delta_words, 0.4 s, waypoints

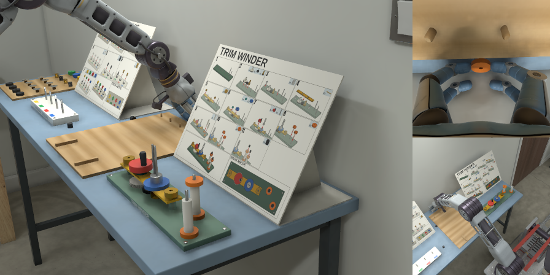R -46 506 1523, 46 85 28, -52 0 86, 30, tips 18 -24 131, 18 23 130, -18 22 130, -18 -25 130. Base. Camera 1335, -2 35 94, 100 4 0

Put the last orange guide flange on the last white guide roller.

R up 1 tipaway 0 open 2t500498500i500500500m500494500r500507500 B500500500
